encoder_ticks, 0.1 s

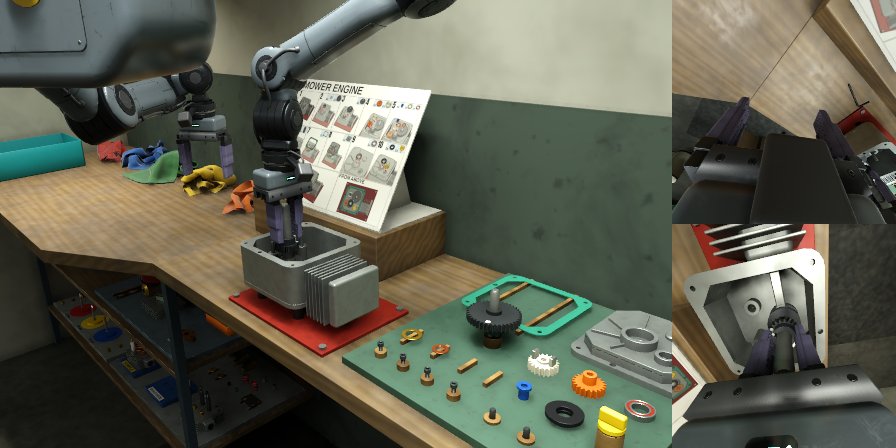R joints 83 15 -117 100 -63 -12 112, 386 -57 146, 0 0 -100, -88 48 0, 31. L joints 40 -7 25 59 -77 -111 60, 590 229 193, 0 0 -100, 0 -100 0, 94. Torso joints 657. Base. Camera -512 -499 521, 88 34 -34, 34 -94 -4
2990,2224,721,3188,1333,1915,3328,31,2504,1971,2328,2722,1174,784,2736,94,657,0,0,2048

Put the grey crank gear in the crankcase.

2982,2222,718,3180,1339,1911,3322,22,2505,1971,2328,2721,1174,784,2736,94,657,0,0,2048
